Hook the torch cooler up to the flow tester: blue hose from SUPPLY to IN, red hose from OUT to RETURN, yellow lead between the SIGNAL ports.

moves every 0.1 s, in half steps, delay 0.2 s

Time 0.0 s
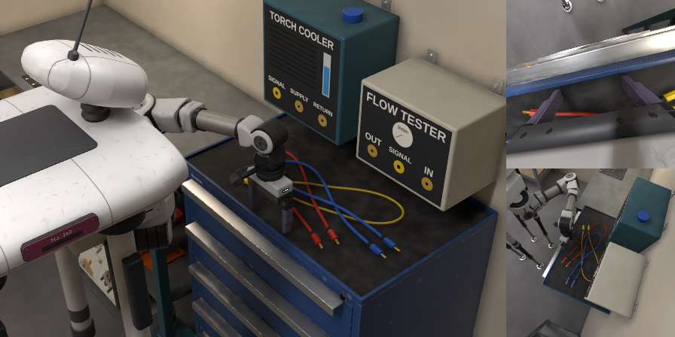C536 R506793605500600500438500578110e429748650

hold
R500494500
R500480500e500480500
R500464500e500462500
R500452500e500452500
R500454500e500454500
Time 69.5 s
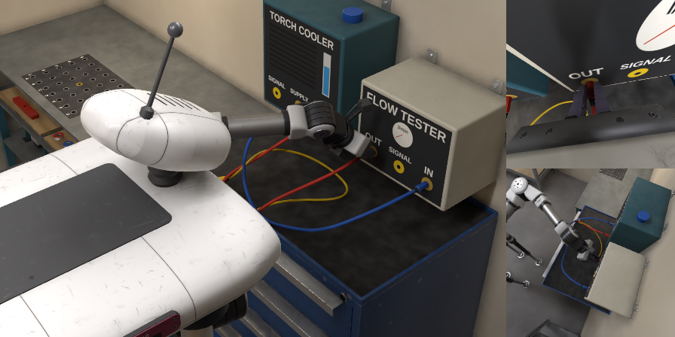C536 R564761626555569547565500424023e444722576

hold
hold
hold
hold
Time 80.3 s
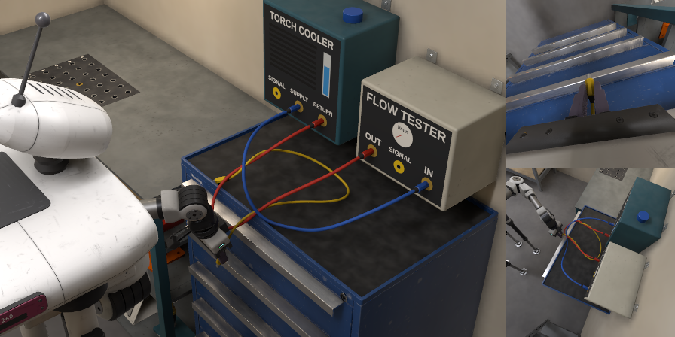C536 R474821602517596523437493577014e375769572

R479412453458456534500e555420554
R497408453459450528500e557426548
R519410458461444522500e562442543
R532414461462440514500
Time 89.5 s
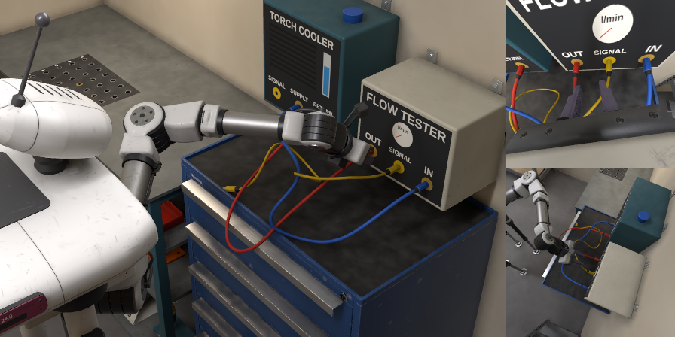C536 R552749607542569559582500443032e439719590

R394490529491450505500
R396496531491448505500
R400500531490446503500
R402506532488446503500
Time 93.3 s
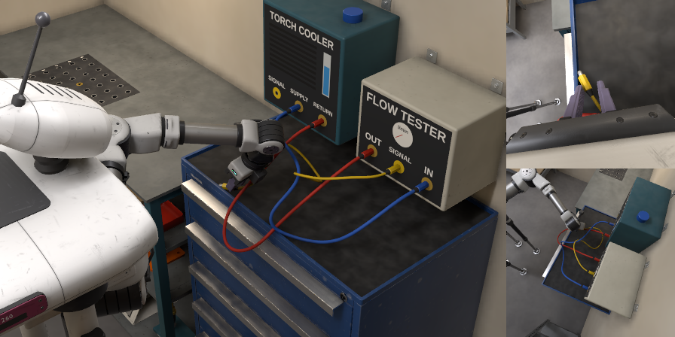C536 R484792637462585537569500572026e420728592

R500508496
hold
hold
hold
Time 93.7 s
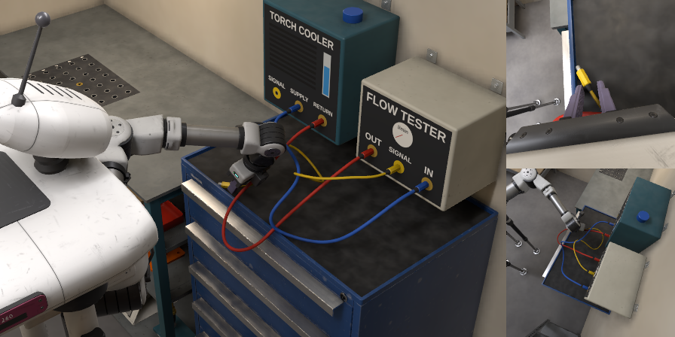C536 R484794637462585537570500572026e420729592

R498500504502500498500
R495500508506500497500
R493500511509500495500
R493502511511500495500
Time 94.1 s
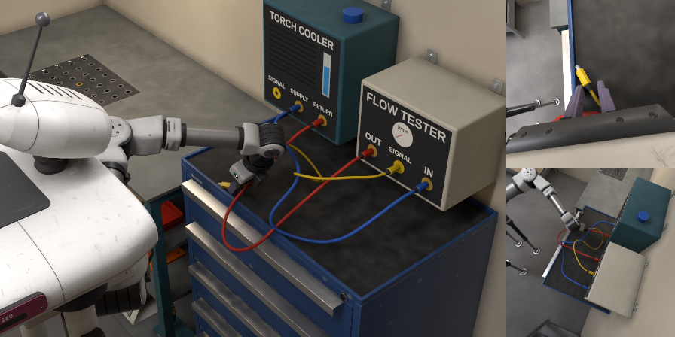C536 R484794637463585538570499572026e419729592

R493502511511500495500
R493502511510498497500
R493502511508498497500
R493502509508500497500
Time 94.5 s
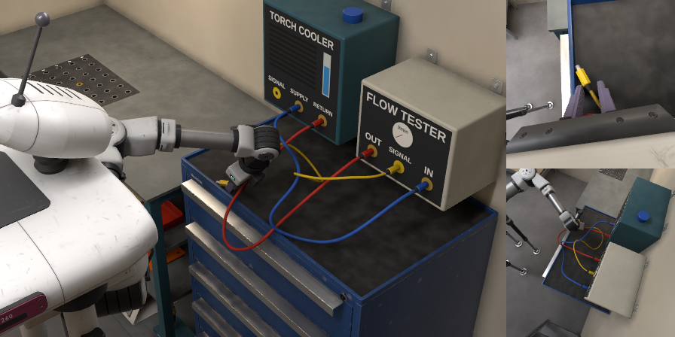C536 R482794639466583544569491571026e416728592

hold
hold
hold
hold
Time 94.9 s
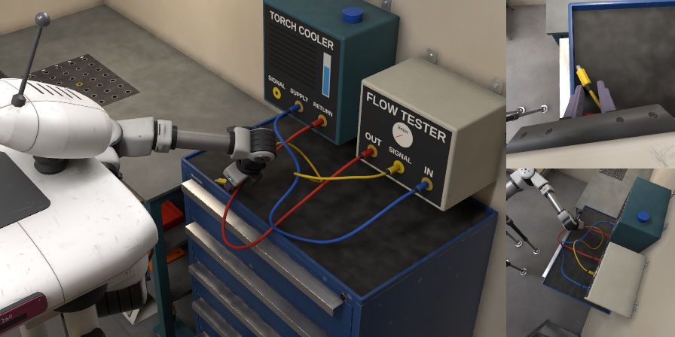C536 R481793640467581548569486571026e415728591

R498504504
hold
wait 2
R500502502507500493500
R500498502512502485500
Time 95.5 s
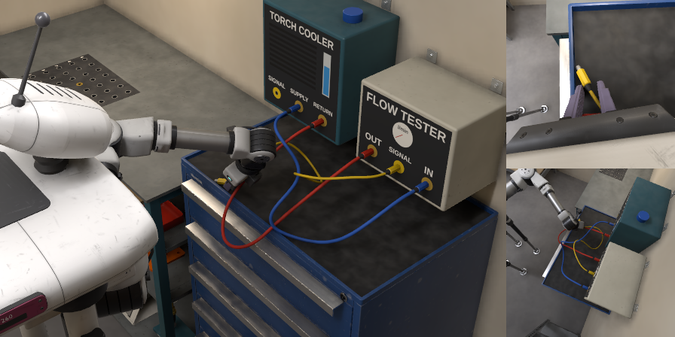C536 R481793640467581548569486571026e415728591

R500496502516502478500
R502494502519504476500
R502496502517504476500
R502498500514502481500
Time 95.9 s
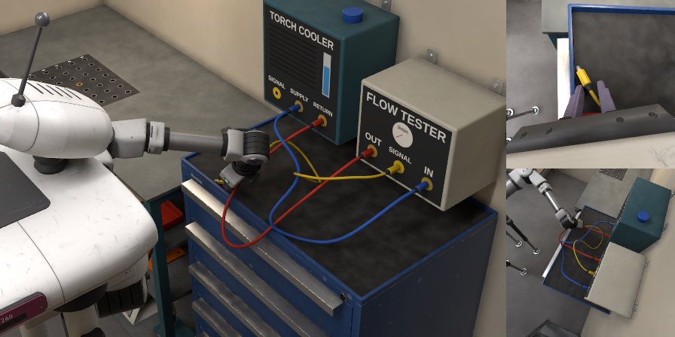C536 R481793641476580555567472569026e407728590

R500498500509502489500
hold
hold
hold
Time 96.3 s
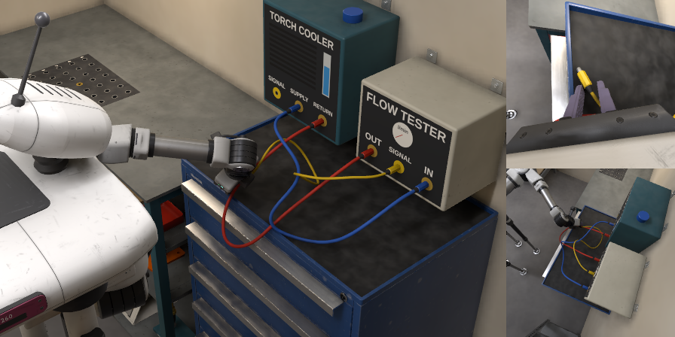C536 R481792641487577562565459564026e402730588

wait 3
R498500504500498498500
R491500509502496498500
R486498515502496498500
R482498516502496498500
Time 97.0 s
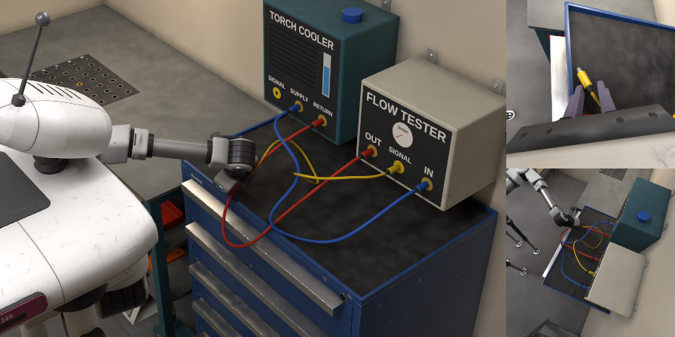C536 R481792641487577562564459565026e401730588

R484498516502496498500
R487498513504496498500
hold
R498500502
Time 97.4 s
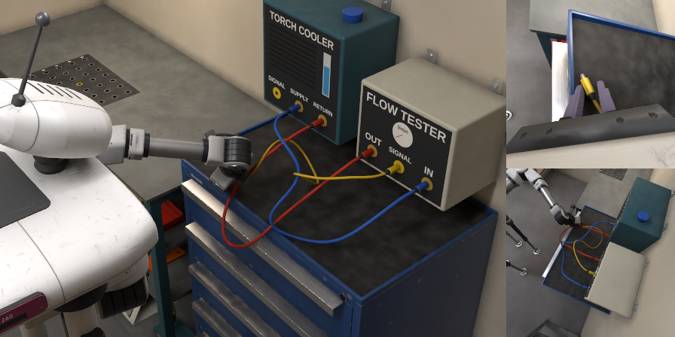C536 R478792644486576563562457566026e399730587

hold
hold
hold
R500502500495498508500
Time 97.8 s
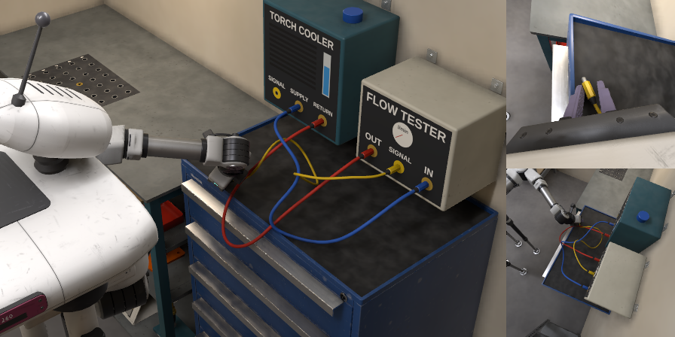C536 R477791645486575564561456566026e399730587

R500504498493496513500
R502506498493496513500
R500504498493496511500
R500502500
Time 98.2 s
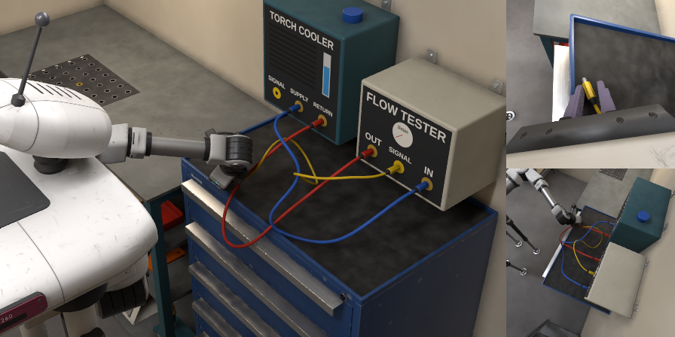C536 R477792645480577561562462568026e403729588

hold
R500502500500500500500
R500502500500500500474
hold
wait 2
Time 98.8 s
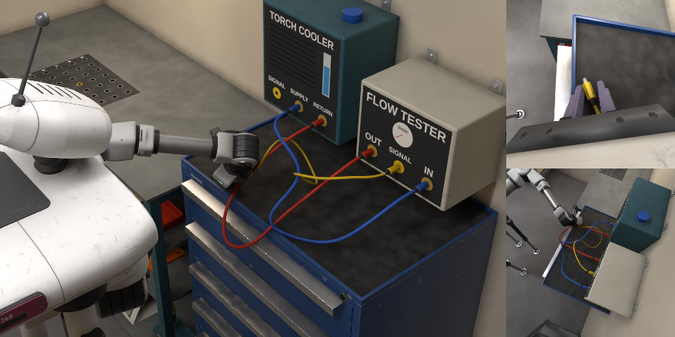C536 R477792645476577559563466570026e405729589

hold
hold
hold
hold
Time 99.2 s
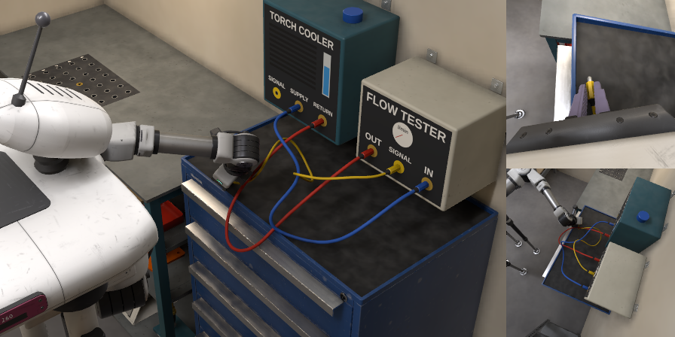C536 R477793645476577559563466570014e405729589

hold
hold
hold
hold
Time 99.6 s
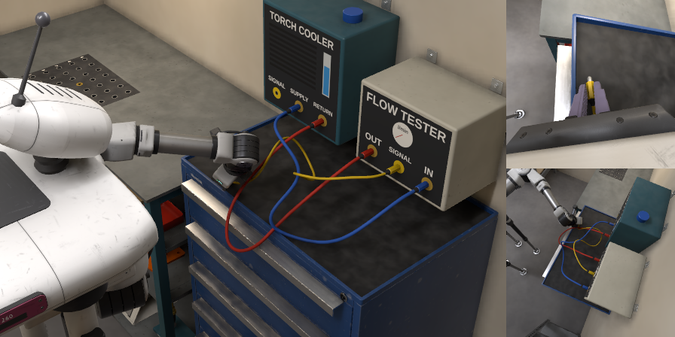C536 R477793645476577559563466570014e405729589

hold
hold
R499488506500504504500
R499472514497512510500
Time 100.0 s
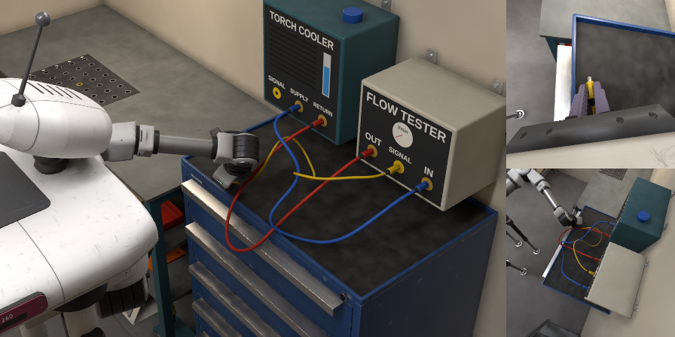C536 R477793645476577559563466570014e405729589

R497450524494524515500
R495434532492534521500
R499430542496544522500
R507436547500550518500
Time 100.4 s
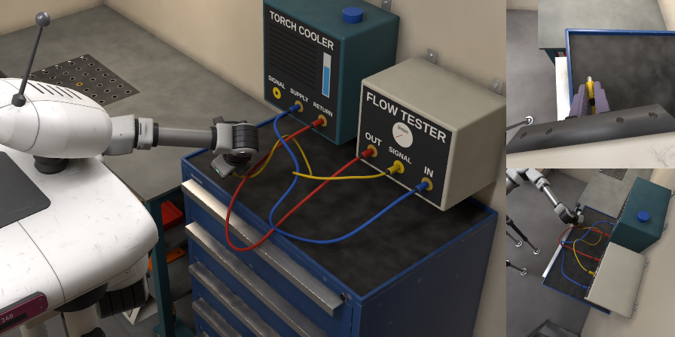C536 R477783649477577559576476560014e405723587

R511444547502554516500e475498489
R511446547504554515500e471512493
R511450547507554513500
R513450550509554513500
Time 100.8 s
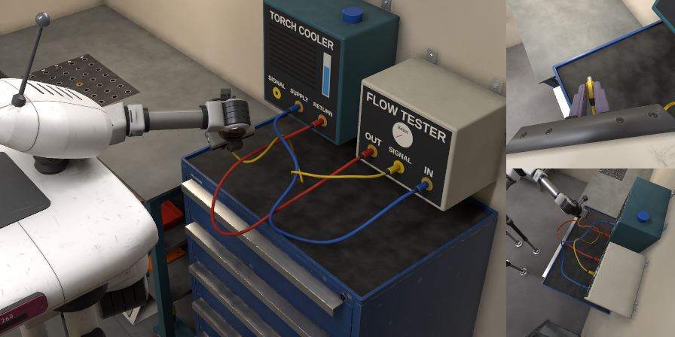C536 R479771659491575566595487528014e401721585

R515454546509556511500
R519458546507556509500
R524466543508556505500
R530476541508556503500
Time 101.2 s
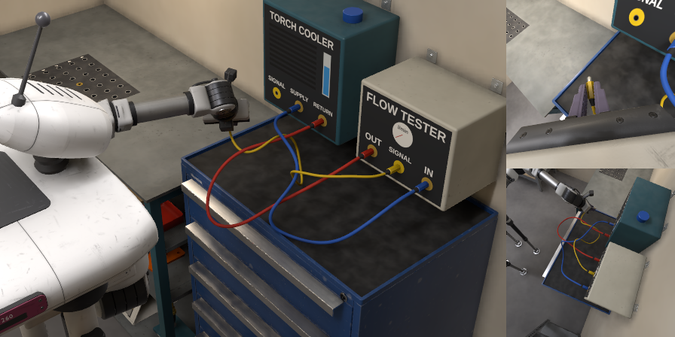C536 R482761669511571569599495489014e396721583

R536482540508556501500
R538488538508556501500
R538488538506556501500
R540492540506556499500
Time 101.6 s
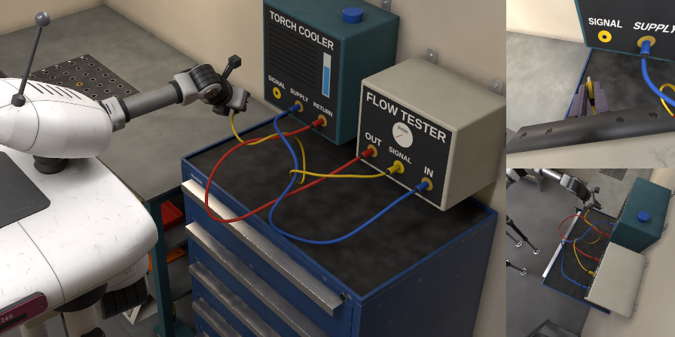C536 R489758677537568563587498451014e396728585

R547500545506546499500
R553512548504532500500
R545514535502516500500
R528514521
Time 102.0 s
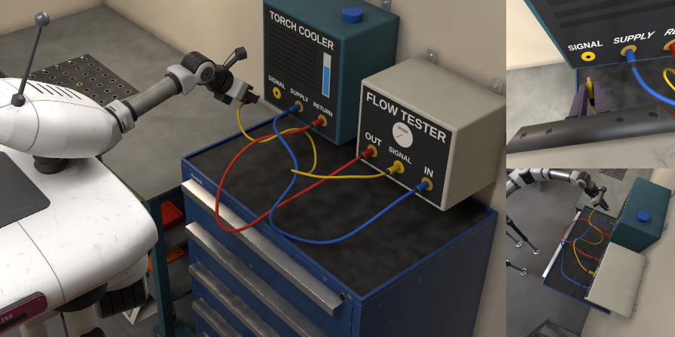C536 R498758686556567549567500426014e407737591

R513506511502500500500
R505504507
hold
hold
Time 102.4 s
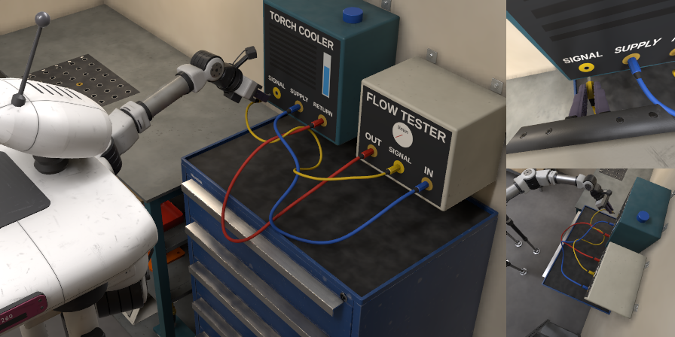C536 R502760689557567549565500424014e412738593

hold
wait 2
R507500507500502502500
R513502513
R514502518
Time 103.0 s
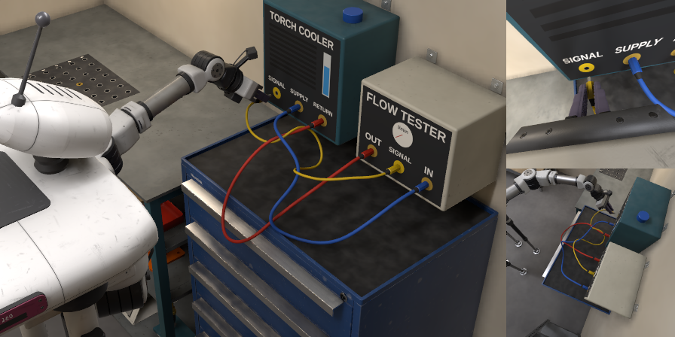C536 R502760690556567549565500424014e413738593

R512502515
R513500513
R513500511500502500500
R511500509
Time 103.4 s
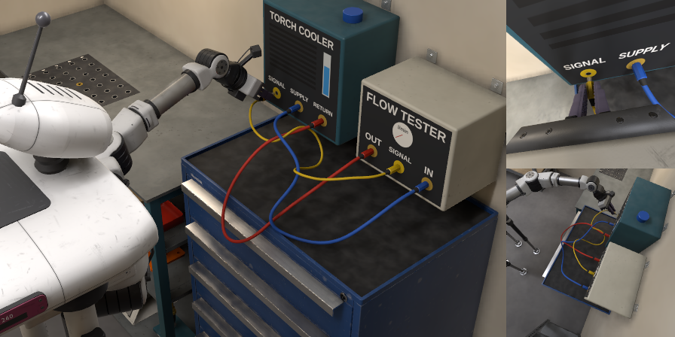C536 R505761693556567548565500424014e419739594

R509500507
R506498505500500500500
hold
hold
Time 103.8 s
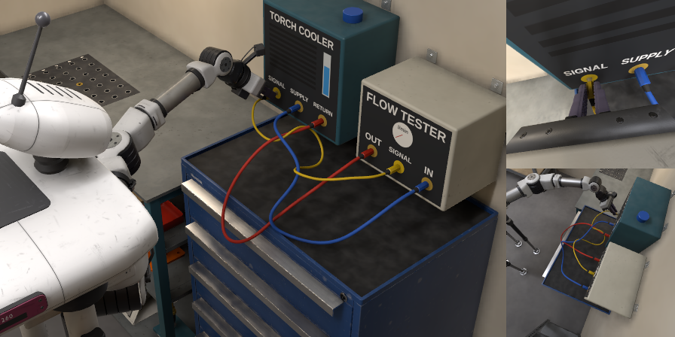C536 R507761694556568547564500423014e422739595

R509500507
R517500514
R520500516
R522500518
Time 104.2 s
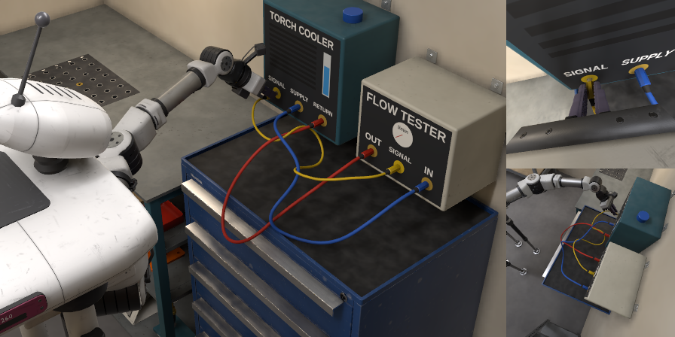C536 R507761695556568547564500423014e425738595

R518500516
hold
R513500511
R507500507
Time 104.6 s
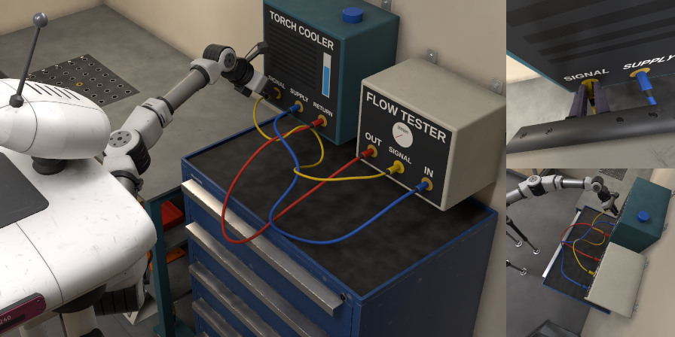C536 R508761695556570545563500423014e428738595

R502498502
R498498498
R498498498
R498498498
